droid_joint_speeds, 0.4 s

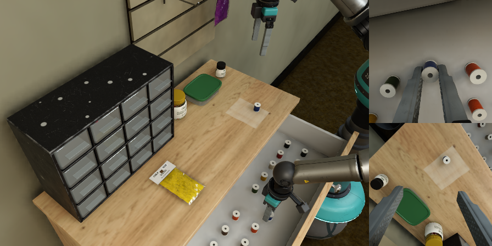R joints 131 21 -114 69 -53 98 -138, 451 -98 411, 0 0 -100, 0 100 0, 80. L joints 88 46 -121 72 100 -59 -26, 463 299 25, 0 0 -100, 77 64 0, 22. Torso joints 169. Camera 816 771 972, -10 -69 -72, -99 13 2

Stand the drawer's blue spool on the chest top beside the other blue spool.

[0.15, 0.20, 0.03, 0.20, 0.03, 0.10, 0.03, 0.00, 0.36, 0.00, 0.02, 0.33, 0.01, -0.29, 0.28, 0.76, 0.004]
